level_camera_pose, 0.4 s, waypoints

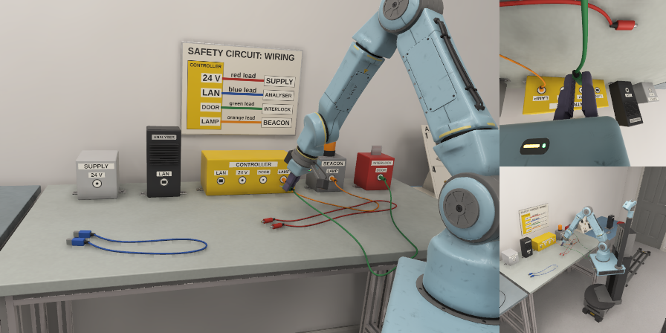R 125 319 1032, -33 90 28, -66 -1 -75, 11. Base. Camera 1230, 1 25 97, 100 -6 0
R531580508467590528434499425011 B500500500

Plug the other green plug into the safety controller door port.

R521575534484590540407500464000
